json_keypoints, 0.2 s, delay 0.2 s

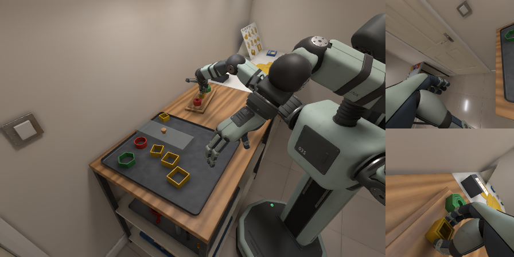R 238 -766 906, 2 -1 -100, -63 -77 0, 31, tips 13 17 104, 20 60 105, 5 60 105, -8 36 47. L 519 40 1224, 0 0 -100, -100 0 0, 81, tips 13 10 103, 18 -89 104, 3 -89 105, -11 -90 102. Base. Camera 706 310 1547, -27 -73 -63, -94 35 0
{"right": {"points": [235.9, -764.0, 1025.7, 254.1, -745.8, 905.8, 221.7, -785.2, 905.7], "thumb": [13.3, 16.7, 104.5], "index": [19.9, 60.2, 105.4], "middle": [4.8, 60.2, 105.4], "ring": [-8.2, 35.8, 46.6]}, "left": {"points": [519.6, 40.1, 1343.9, 469.1, 40.3, 1224.0, 569.7, 40.3, 1223.8], "thumb": [12.6, 10.3, 103.3], "index": [17.7, -89.0, 104.3], "middle": [3.3, -89.5, 105.3], "ring": [-10.6, -90.1, 102.1]}, "base": [0.0, 0.0, 0.000]}

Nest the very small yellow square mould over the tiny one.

{"right": {"points": [236.3, -763.4, 1024.5, 254.8, -744.7, 904.6, 221.9, -784.8, 904.5], "thumb": [13.3, 15.5, 104.5], "index": [20.0, 61.3, 105.3], "middle": [4.8, 61.2, 105.4], "ring": [-8.2, 35.9, 46.6]}, "left": {"points": [519.7, 39.7, 1343.8, 469.2, 39.9, 1223.9, 569.8, 39.9, 1223.7]}}
